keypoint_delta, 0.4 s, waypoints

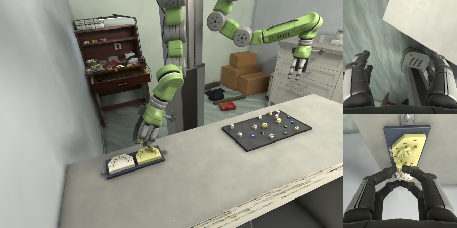R -146 426 551, -50 85 -17, 34 1 -94, 7, tips 18 -12 146, 18 11 146, -18 6 143, -18 -6 143. L 661 382 1009, 0 100 0, -66 0 -75, 126, tips 18 74 147, 18 -74 147, -18 -74 147, -18 74 147. Base. Camera 504, -4 50 86, 100 7 0

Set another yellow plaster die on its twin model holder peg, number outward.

R502515501503500493498500506t500510496i500486493m500492496r500508496 L500500500 B500500500
